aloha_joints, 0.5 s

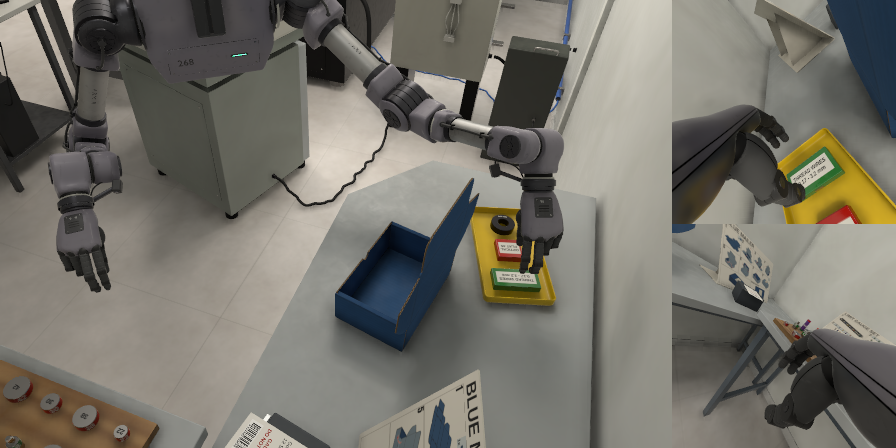R joints -13 21 135 9 -64 16, 449 -318 883, 33 2 -94, 94 1 33, 54, tips 15 12 124, 24 81 125, 5 81 125, -11 40 66, -27 37 59. L joints 51 30 54 41 -75 -42, 667 515 898, 6 7 -100, -92 39 -3, 62, tips 16 -8 124, 24 -85 125, 5 -85 125, -11 -40 66, -27 -37 59. Torso joints 390. Base. Camera 1211 -84 1695, -67 23 -71, 31 95 1
[0.884, 0.521, 0.938, 0.713, -1.301, -0.731, 0.65, 0.016, -0.008, 0.124, 0.024, -0.085, 0.125, 0.005, -0.085, 0.125, -0.011, -0.040, 0.066, -0.027, -0.037, 0.059, -0.220, 0.372, 2.348, 0.163, -1.119, 0.280, 0.56, 0.015, 0.012, 0.124, 0.024, 0.081, 0.125, 0.005, 0.081, 0.125, -0.011, 0.040, 0.066, -0.027, 0.037, 0.059, 0.390, 0.000, 0.000, 0.000]

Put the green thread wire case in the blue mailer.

[0.860, 0.503, 0.894, 0.703, -1.228, -0.757, 0.65, 0.015, -0.008, 0.125, 0.024, -0.085, 0.125, 0.005, -0.085, 0.125, -0.011, -0.040, 0.066, -0.027, -0.037, 0.060, -0.220, 0.374, 2.349, 0.164, -1.119, 0.281, 0.56, 0.015, 0.012, 0.124, 0.024, 0.081, 0.125, 0.005, 0.081, 0.125, -0.011, 0.040, 0.066, -0.027, 0.037, 0.059, 0.390, 0.000, 0.000, 0.000]
